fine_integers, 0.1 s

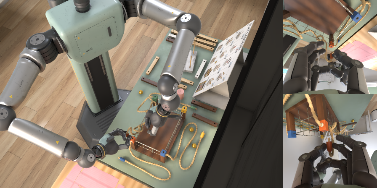R 507 -113 171, -17 87 -46, -98 -17 5, 11, tips 0 -16 145, 23 24 147, 0 12 146, -23 -21 97. L 554 -12 220, -20 -31 -93, 83 -56 1, 23, tips 0 21 145, 23 -24 147, 0 -19 147, -23 22 98. Base. Camera 1058 -305 1442, -46 25 -85, 55 83 -6
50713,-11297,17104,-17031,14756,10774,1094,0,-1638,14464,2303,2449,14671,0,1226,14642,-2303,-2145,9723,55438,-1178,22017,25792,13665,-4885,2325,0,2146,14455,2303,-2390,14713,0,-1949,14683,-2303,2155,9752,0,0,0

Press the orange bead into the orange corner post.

51921,-10545,16206,-16671,12924,12110,0,0,-821,14160,2303,2458,14671,0,224,14254,-2303,-2149,9765,55568,-1143,22003,25854,13584,-5071,2355,0,2182,14483,2303,-2401,14708,0,-1981,14691,-2303,2164,9834,6,12,2
